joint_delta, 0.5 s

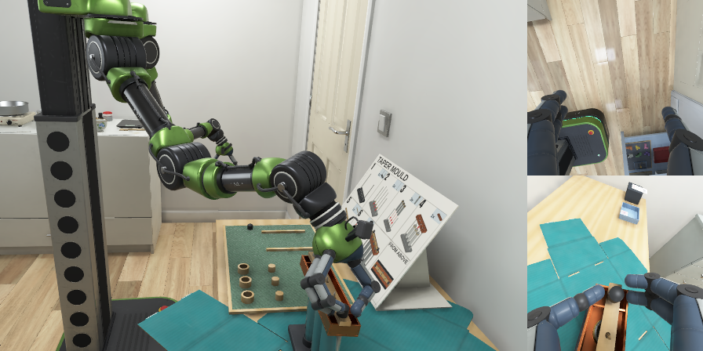R joints 54 48 60 11 -64 91, 506 -897 1018, -8 -74 -67, -94 -17 30, 25, tips 0 -21 129, 12 20 130, -12 21 130. L joints 54 16 77 38 -79 107, 441 593 750, 1 1 -100, 96 -28 1, 126, tips 0 75 145, 12 -74 147, -12 -74 147. Torso joints 600. Base. Camera 278 -1360 1407, 18 93 -33, 98 -17 5

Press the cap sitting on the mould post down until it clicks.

R510493559503448502500t500500500i500500500m500500500 B500500500
